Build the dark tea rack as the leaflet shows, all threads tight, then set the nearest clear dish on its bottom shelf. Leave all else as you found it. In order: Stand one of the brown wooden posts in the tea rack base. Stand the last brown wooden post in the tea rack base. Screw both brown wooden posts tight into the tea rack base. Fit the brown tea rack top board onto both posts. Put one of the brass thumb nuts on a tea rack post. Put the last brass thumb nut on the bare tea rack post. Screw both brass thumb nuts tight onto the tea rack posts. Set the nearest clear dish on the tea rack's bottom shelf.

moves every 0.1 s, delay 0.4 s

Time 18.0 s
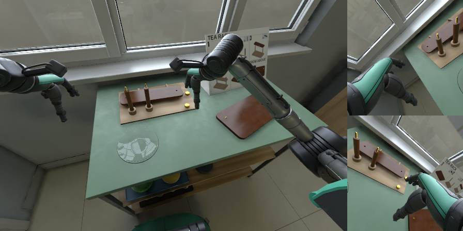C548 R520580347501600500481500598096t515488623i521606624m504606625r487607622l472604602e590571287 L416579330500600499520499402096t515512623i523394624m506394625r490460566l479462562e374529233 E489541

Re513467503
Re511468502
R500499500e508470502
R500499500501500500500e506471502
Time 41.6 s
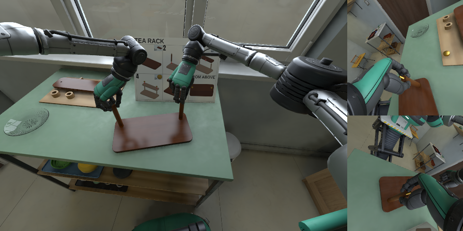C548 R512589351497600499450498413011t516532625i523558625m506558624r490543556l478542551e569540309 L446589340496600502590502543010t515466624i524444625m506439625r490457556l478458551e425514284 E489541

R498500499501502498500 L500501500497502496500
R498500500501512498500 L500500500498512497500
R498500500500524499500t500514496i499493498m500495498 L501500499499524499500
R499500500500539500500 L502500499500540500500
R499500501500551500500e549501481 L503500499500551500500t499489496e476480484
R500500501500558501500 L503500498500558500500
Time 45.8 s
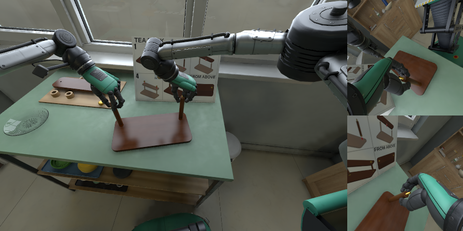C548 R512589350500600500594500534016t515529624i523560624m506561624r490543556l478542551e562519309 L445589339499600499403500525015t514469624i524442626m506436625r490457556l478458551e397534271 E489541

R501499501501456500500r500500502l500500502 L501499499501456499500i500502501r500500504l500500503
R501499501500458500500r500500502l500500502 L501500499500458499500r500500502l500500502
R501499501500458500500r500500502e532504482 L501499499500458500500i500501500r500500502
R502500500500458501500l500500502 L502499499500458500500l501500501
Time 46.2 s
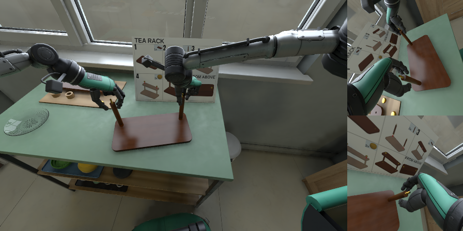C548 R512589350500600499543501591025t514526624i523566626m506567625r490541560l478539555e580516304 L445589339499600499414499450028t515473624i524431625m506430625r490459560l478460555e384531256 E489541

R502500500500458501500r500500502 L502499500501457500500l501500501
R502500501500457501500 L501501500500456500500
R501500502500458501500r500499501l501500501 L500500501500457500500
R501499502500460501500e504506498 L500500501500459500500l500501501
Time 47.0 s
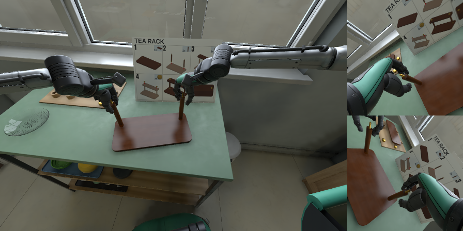C548 R512589350501600500430501572026t515526625i523567625m506567626r490541566l478539559e601520293 L445589339501600500516500401026t515473624i523433626m506432625r490460566l479460559e386524258 E489541

R500501500500448500500 L501500500498447500500
R499500501500443500500 L501501500498443500500e542501530
R498500501499441500500 L500502499498442500500e545487526
R498500500499445500500 L500500499498445501500e546478521
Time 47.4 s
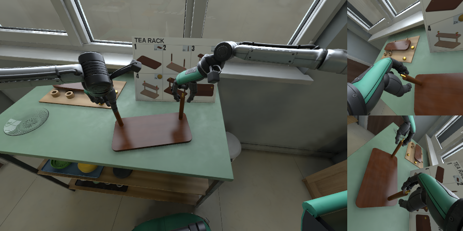C548 R512588350501600500402501522026t515526625i523567625m506567626r490540566l479540559e599527295 L446589339501600501567500426026t515473624i523433626m506432625r490460566l478461560e395523268 E489541

R499499499500455500500 L501498499498454500500e538481514
R500500499500468499500 L502498499499467500500e527490509
R500499500500483499500 L501498499500483500500
hold
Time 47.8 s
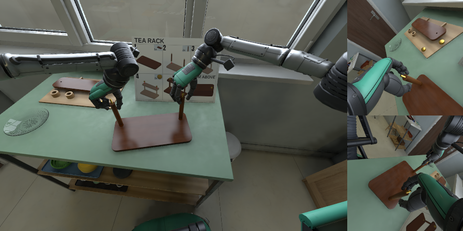C548 R513589351500600500415500448026t515526625i523567625m506567626r490540566l479540559e584534304 L446589339501600501600499494026t515473624i523433626m506432625r490460566l478461560e411523280 E489541

hold
hold
R500500500501500499500t500505500i500496500m501496500 L500500501t500498501i500505500m500503501
Rt500506500i500495500m501494500 Lt500497501i500506500m500504501
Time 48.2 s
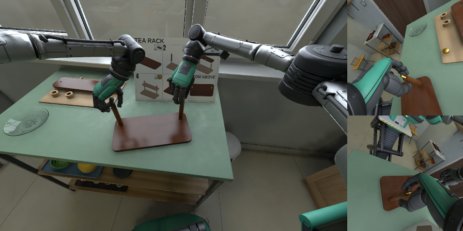C548 R512589351499600499447499415026t515526625i523567625m506567626r490540566l479540559e570534309 L446589339500600500592500540026t515473624i523433626m506432625r490460566l478461560e422518284 E489541

R499500500501500499500i500495500 L500500501t500496500i500506500m500505500
Rt500505500i500495500 L501500501t500495500i500506500m501506500
Rt500505500i500495500m500500499 Lt500495500i500506500m501506500
Rt500505500i500500499 Lt500496500i500501500m500505500
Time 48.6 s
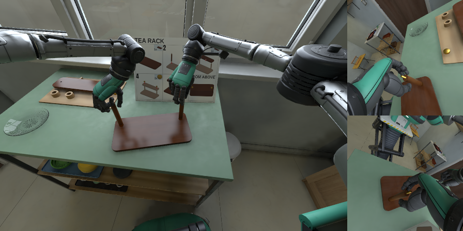C548 R512589351500600500449500414025t515527625i524567625m506567626r490540566l479540559e570534309 L446589339500600500591500542025t515473624i523434626m506433625r490460566l478461560e422518284 E489541

Rt501503499i500498499m499497499 Lt500501500i500501499m500506500
R500500500t501508497i499495498m499493498r500500498l500500499 Lt500496499i499506498m500502499
Rt502512495i499491497m499491497r500500497l500500497 Lt501491498i499509498m500504498r500500499l501499498
R500499500500502500500i499492498m500494498 L500499500500502500500t501487496i499509497m499504497r500500497
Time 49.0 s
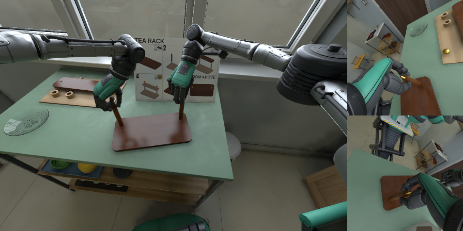C548 R512589351501600501449501414014t515533625i524562626m507562626r490540566l479540559e570534309 L446589340500600500591500542014t515469625i524439626m507440626r490460566l478461560e423518284 E489541

R500499500500512500500t501509497i499494499m500496499r500500497e512497497 L500499500500512500500i498508498l501500497
R500499500500524500500r500500497l501501498 L500499500500524500500r500500497l501500497
R501499499501539500500l501501498 L500499499500539500500t501489497i498508498r500500497e480484488
R501499499501551501500r500500497l501501498 L500499498500551500500i499509497l500500498
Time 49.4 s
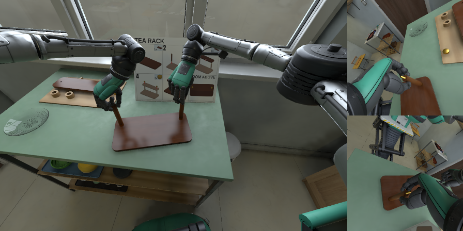C548 R512589351501600501449501414011t515534624i524561625m506560625r490540564l479540558e570534309 L446589340500600500591500542012t515468625i524440626m507442626r490460566l479461559e423518284 E489541

R502499499501558501500t501510497l500500498e553493475 L501499498500557500500t501488496i499510496r500500497l500500498e468482477
R502499499501558501500t501512496i498494497m500496498r500501497l500500498 L501499498500558500500t501486496i498511496m500504498l500500498
R501499499501554502500t502513496i498493497m500495498l500500498 L500499499501554500500t501485495m500505498r500499497l500499498e464489472
R500499499501550502500t502514496l500501498e527485480 L499499499501550500500l500499498
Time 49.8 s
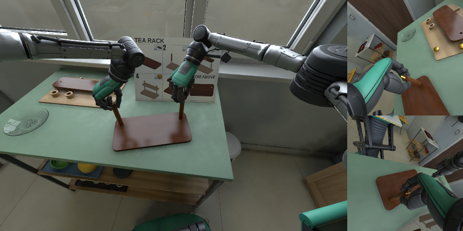C548 R512589351502600501425502434011t515534624i524560626m506560625r490540561l479540555e579533306 L446589340500600500599500512011t515467624i524440627m506443625r490460562l479461556e418515282 E489541

R500499499501546501500r499501499 L499499499500546500500r500499498
R500499499501543501500 L499498499500543500500r500499498l500499499
R499499499500541501500r500501499 L499499499501540499500
R500499499500542501500 L499499500501541499500e477505475
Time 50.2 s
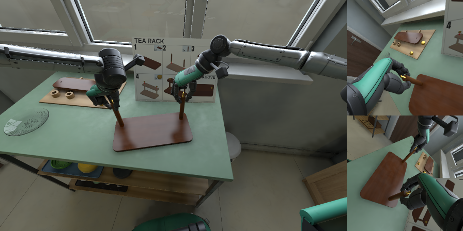C548 R512589350502600501400502507011t514534624i524560625m506560625r490541558l479541553e597530297 L446589339500600499578500437010t515467624i525441626m506443625r490460559l479460553e404509272 E489541

R499499499500545500500 L499499500500544499500i497511496r500499499l500499499
R499499500501546500500r499501499 L499499500500545500500
R499499500501543500500 L498499500500542500500
R499499500501539500500 L498499501500538499500
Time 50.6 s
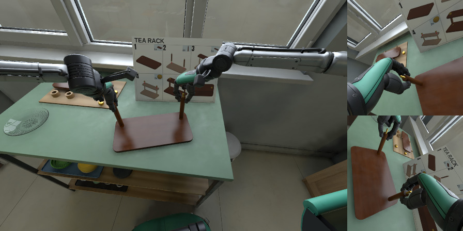C548 R512589350501600500423500563011t514534624i524560625m506560625r490541557l478542551e602524292 L446589339499600499527499404010t515467624i525441626m506443625r490458557l478459552e392510261 E489541

R500499500500538500500 L498499502500536499500
R500499500500539500500e469497518 L498498502500538499500e492539500
R500499500500541500500 L498498501500540499500e495549505
R499500500500543499500 L497500500500543499500
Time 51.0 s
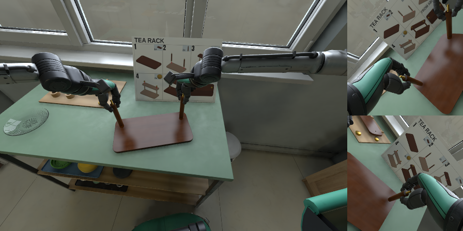C548 R512589350500600500473500596011t514535624i524561625m506560625r490542556l478542551e597523296 L446589338499600499467499406010t515467624i524441626m506443625r490458556l478458551e386512254 E489541

R499500500500550499500 L497499501500549500500
R500500500500555500500t502511496i499493498m500496498r500501500e454505515 L498499501499555500500
R501500499500558500500t502513496m500495498e452495511 L499499501499558500500
R502500500499556500500t502514495i498493498e453483506 L500499500499556500500
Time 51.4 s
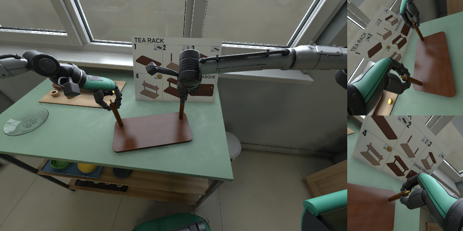C548 R512589350499600501527499596011t514534624i524561625m506560625r489542556l478542551e586522303 L446589339499600500423499436010t515467624i524440626m506443625r490458556l478458551e383525254 E489541

R501499500500546500500t502515495e462482502 L500499499499546500500
R501499500500534500500m500497499e472487500 L500499499498533500500
R501499499500518500500 L500499499499517500500t502489497m500504498r499499500
Lt502490497
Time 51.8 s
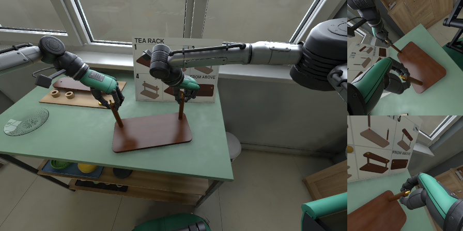C548 R512589350500600501585499553011t515533624i524560625m506559625r490543556l478542551e568523309 L445589339499600501400499505010t515466624i524440626m506443625r490458556l478458551e392533266 E489541

L499499499500501501500
Lt502488496
R502499501500500500500 Lt502487496i498513496
Rt502511497i499495499m500497499 Lt501490497i498509497
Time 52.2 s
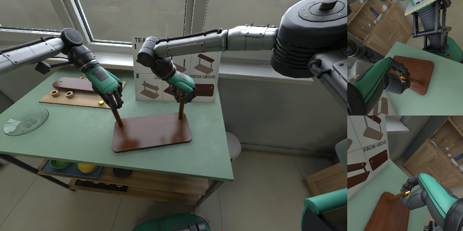C548 R512589350501600501600499506011t514533624i523560625m506559625r490543556l478542551e556518309 L446589339501600500414501551010t514466624i524440626m506442625r490457556l478458551e404534276 E489541

R502499501499500501500t501503500i500499500m500499500e500495499 Lt500497499i499503499m500501499
R501498500499497501500t500499500i500501500m500501500e501491498 L498498499500497500500t500501500i499499500m500499500
R501498500499487501500t500499500i500502500m500502500e504486497 L498498499500487500500t501502500i500499500m500499500
R501500500499475500500t500499499i500503500m500503500 L499499500500474500500t501502500i500498500m500499500
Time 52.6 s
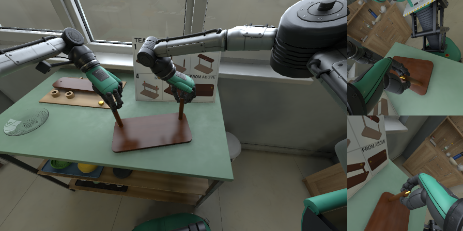C548 R511589350501600501600499506011t514533624i523560625m506559625r490543556l478542551e556518309 L445589339500600500415500552010t514466624i524440626m506442625r490457556l478458551e405534276 E489541

R501499500500459500500t500499499i500503500m500503500 L499499500500459500500t501503500i500498500m500498500
R501500499500448500500t500496499i500505500m500506500r500499502l500499501 L499499499500447500500t500506500i499493499m500494499r500501502l500501501
R501499499500442500500t501496500r500498503 L500498498500441499500t500505500m500492499r500503503l500502504e461491458
R501499499501443500500t501497500r501497505l501498505 L501498498500441499500i499495498m501493499r501503505l501503504
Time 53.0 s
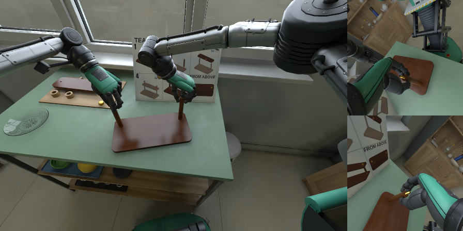C548 R512589350500600500599500512015t514530625i523561625m506560625r490543556l478542551e556515308 L445589339500600500412500547014t514468624i524438627m506440625r490457556l478458551e403534275 E489541

R501499499501448500500t501499500r500499506l501499503 L502499499501447498500i500499499m501497500r500501506l501501505e479480470
R501499500500453500500i501501500 L503498499501452498500i500501500m500500501r500500505
R501500501500456500500t500501500r500500504l500500502 L502498499501456498500i500502501r500501503l500500503
R501500500500458501500r500500502e535504484 L502499499500458499500r500500502e497480493
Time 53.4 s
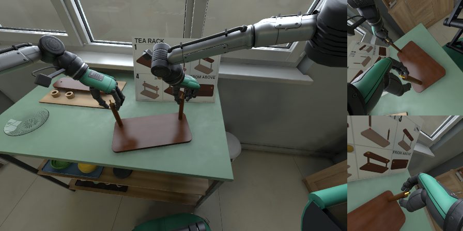C548 R512589350500600499571500571024t514527624i523566625m506566625r490542558l478541552e569511306 L445589339498600499402498483024t514473624i524432626m506435625r490458557l478459552e389533262 E489541

R501500500500460501500r500500502 L502500500500459499500m500501500r500500502l500500502
R501499501500460501500l500500502 L502500500500459500500e506483506
R501500501500459500500 L501499500501459500500l501500501
R501499501500458500500 L501498500501459500500r500500501
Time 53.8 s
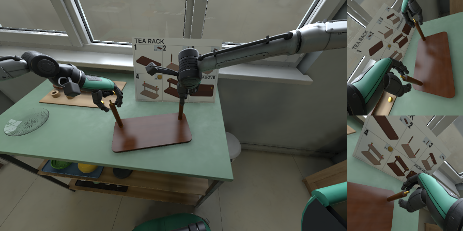C548 R512589350501600500510500599026t515526624i524567625m506567625r490541564l479540555e585511300 L445589339499600499435499424027t514474624i523432625m506432625r490460564l478460557e383525253 E489541

R501499501500459501500l501500501 L502499500500459500500
R500499502500461501500 L501500500500460500500e520496525
R500499502500462501500 L501501501500461500500
R499500501499460501500l500500501e503539506 L501500501499460500500e527495527
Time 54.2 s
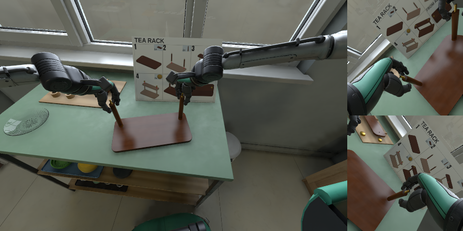C548 R512589350501600500455501589025t515527624i524567625m506567625r490541566l478539558e596512294 L445589339500600499487499401026t514474624i523433626m506433625r490460566l478460559e385518254 E489541

R499500500499457501500e497549510 L501501500499457500500
R501501501499453501500 L501500500499453501500
R500499501499448501500 L501501500498448500500
R498500500499444501500 L501501500498443500500e541510530
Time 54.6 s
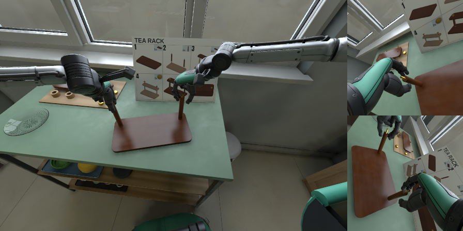C548 R512589350501600500414501551025t515527624i524567625m506567625r490541566l479539559e599517293 L445589339501600501542500409026t514474624i523433626m506433625r490460566l479461559e391517263 E489541

R498500500500442500500 L501502499498441500500e543504526
R498500500500444500500 L502501499499444500500e544496522
R498499500500454500500 L501500499499454500500e534495514
R499499499500466499500 L501499500499467500500e526495509
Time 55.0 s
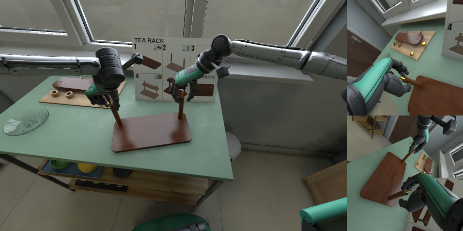C548 R512589351501600500401501489025t515527624i524567625m506567625r490541566l479539560e594531299 L445588340500600501588500453026t514474624i523433626m506433625r490460566l479461559e403518274 E489541

R500499499500482499500 L501499499499482500500
L501499499
hold
hold
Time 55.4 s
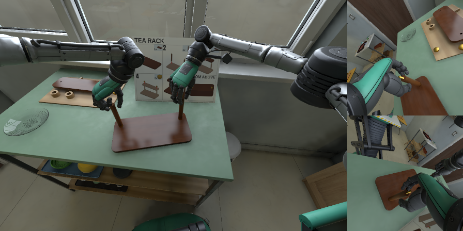C548 R512589351499600500435499424025t515527624i524567625m506567625r490541566l479539560e575534307 L445589340500600500596500527026t514474624i523433626m506433625r490460566l479461559e419518283 E489541

R499500500500500499500t500502500i500496500m500497500 L500499499t501498500i500505500m500503500
R499500500501500499500t500504500i500495500m500495500 L500500498t501496500i500506500m500505500
R499500500501500499500i500495500m500495500 L500500497i500506500m500505500
Rt500504500i500495500m500495500 L501500497t500496501i500507500m500505500
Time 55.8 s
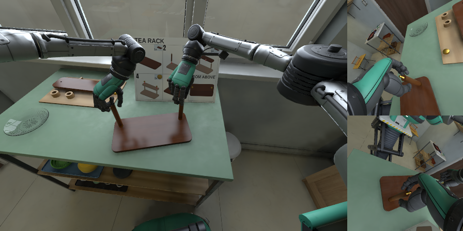C548 R512589351499600499448499415025t515527624i524567625m506567625r490541566l479539560e570534309 L446589340499600500591501542026t514474624i523433626m506433625r490460566l479461559e423518284 E489541

Rt500503500i500495500m500495500 L501499498i500504500m500505500
Rt500503500i499499500m500500499 Lt500496500i500501499m500505500
Rt500499500i499498499m500499499 Lt500499500m500505500
Rt500505499i499496499m500497499l500500499 Lt500497499i500504499m500501499
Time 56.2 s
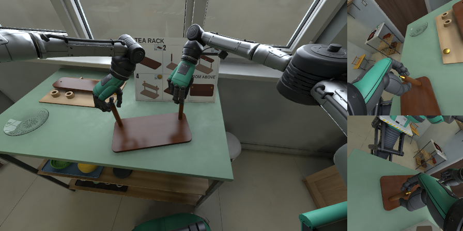C548 R512589351500600500448500415018t515530624i524563625m506563625r490541566l479539560e570534309 L446589339500600499591501541019t515471624i523438626m506437625r490460566l479461559e423517284 E489541

Rt501510497i499493498m500494498r500500497l500500497 Lt500492498i499508499m500503498r500500499
R500499500500502500500l501500497 L500500500500502500500t501487496i499509498m500504497r500500497l500500497
R500499500500512500500i499494498m500495498r500500497 L500500500500511500500l501500497
R500499500500524500500r500500497l501501498e525497493 L500499500500524500500r500500497
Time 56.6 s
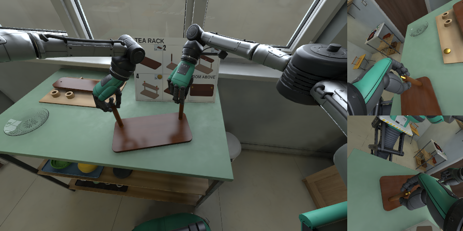C548 R512589351501600500448500415014t515532624i524561626m506561625r490541566l479539560e570534309 L446589339500600499591501541014t515469625i524439626m506441626r490460566l479461559e422517284 E489541

R501499499501539500500i499494498l501500498 L500499499500540500500r500500497l501499498
R502499499501551500500t502511497i499493498m499494498r500500497l500500498 L500499499501551500500i498508497l500500498e472481483
R502499499501557501500t502512497i498493498r500500497l500500498 L500499499501557500500t501488496i498509497m500505498r500500497l500500498
R502499499501558501500t503513496m499493498l500500498 L501499498500557500500t501486496r500500497l500500498e465485474
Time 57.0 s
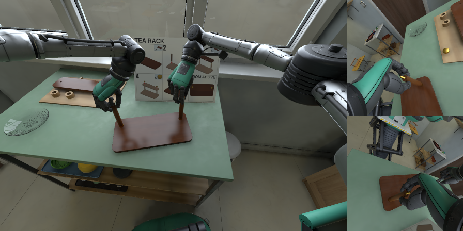C548 R512589351501600500443501418012t515533624i524559625m507559625r490541563l479539557e571534308 L446589339500600499593501536011t515468624i525441626m506442625r490460564l479461557e422517283 E489541

R501500499501554502500i498492498r500501497l500501498e537487477 L500499498500553500500t501485496i498510497m500506498l500499498
R500500499501549501500l500501498e526479481 L499499499500548500500r500499497l500499498
R500499500501545501500i499492497m500494497 L499499500500545500500l500499498
R500500499501542501500 L499499500500542500500t501485495e471501473
